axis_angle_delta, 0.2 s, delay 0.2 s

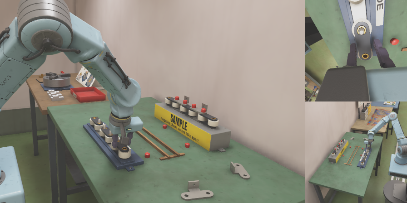R 472 -68 61, 0 27 -96, 100 -2 -1, 38. Base. Camera 132 -848 454, 50 82 -28, 86 -50 5

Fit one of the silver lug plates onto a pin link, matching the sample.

position: 0.8 -1.5 2.0; rotation: -0.17 0.03 -0.98 4.6
base: 0.0 0.0 0.0
